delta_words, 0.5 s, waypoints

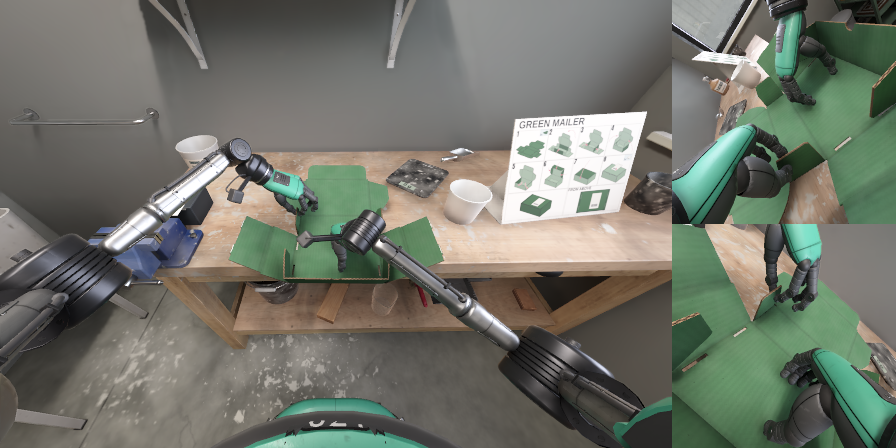R 7 485 356, -5 100 -4, -16 3 99, 59, tips 15 9 125, 21 85 126, 4 82 124, -12 85 122, -28 86 110. L -120 437 480, 0 98 20, -100 0 1, 16, tips 18 -50 121, 21 -62 123, 4 -100 125, -12 -87 122, -28 -70 109. Base. Head 0 43. Camera 503, 0 71 70, 100 0 0

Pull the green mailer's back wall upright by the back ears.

R right 1 down 20 near 2 tipnear 3 open 10t500500500i500498501m501521503r500500500l500500500 L right 1 up 12 near 38 tipaway 13 ccw 1 tipleft 3 close 15t503477486i499519492m500500500r500500500l500500500 B500500500
